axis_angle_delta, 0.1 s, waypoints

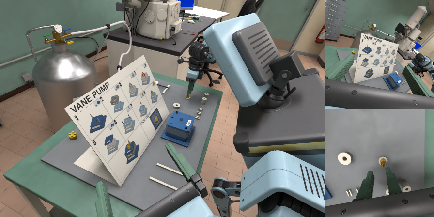R 446 -263 82, 0 0 -100, 1 -100 0, 26. L 389 416 331, 71 -68 -16, -62 -72 32, 110. Base. Camera 312 562 588, 25 -74 -62, -92 -38 9

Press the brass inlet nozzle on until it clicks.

right position: 0.9 -1.2 -0.5; rotation: -0.76 -0.62 0.16 0.4
left position: 0.0 0.1 0.0
base: 0.0 0.0 0.0
